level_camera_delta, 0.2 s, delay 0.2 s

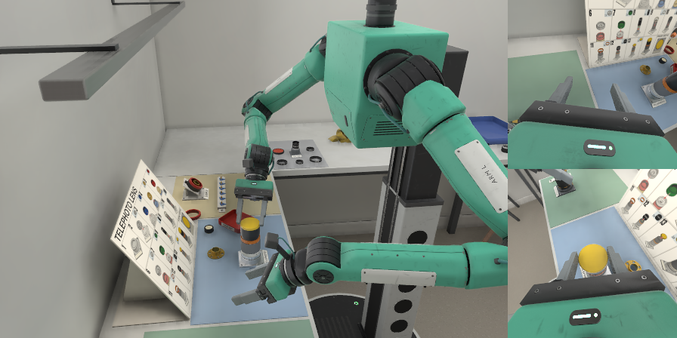R -19 635 946, -13 64 -76, -99 -2 15, 56. L -28 627 671, -77 57 27, 33 0 94, 75. Base. Camera 776, -1 44 90, 100 1 0

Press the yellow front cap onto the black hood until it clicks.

R499502500502500497489 L499500500500500500500 B500500500
